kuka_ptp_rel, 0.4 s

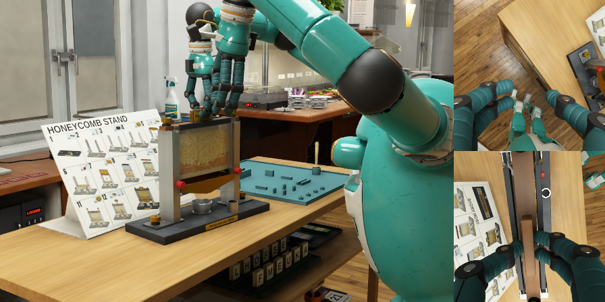R joints 132 45 -97 69 -56 96 87, 519 -98 293, 0 -3 -100, -78 63 -2, 10, tips 0 -14 146, 12 13 147, -12 13 146. L joints 106 89 -49 97 -67 109 -26, 424 325 364, 21 -14 -97, 34 -92 21, 38, tips 0 28 145, 12 -27 146, -12 -27 147. Torso joints 469. Base. Camera 303 1374 480, 10 -98 -19, -99 -10 0

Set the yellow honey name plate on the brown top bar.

R: GRIP(22.1)
R: SET_thumb({thumb_x 0.0, thumb_y -5.2, thumb_z 0.2})
R: SET_index({index_x 0.0, index_y 6.0, index_z 0.1})
R: SET_middle({middle_x 0.0, middle_y 4.8, middle_z 0.0})
L: GRIP(37.8)
